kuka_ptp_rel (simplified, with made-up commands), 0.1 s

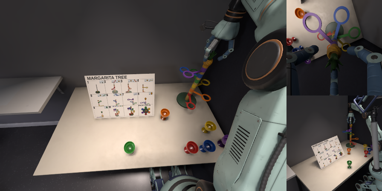R joints 20 21 52 4 97 38, 505 -167 389, -1 0 -100, 54 -84 0, 70, tips 0 -47 146, 35 20 147, -35 20 147. Torso joints 162. Base. Camera 56 205 666, 62 -4 -79, -6 -100 0

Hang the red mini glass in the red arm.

GRIP(77.9)
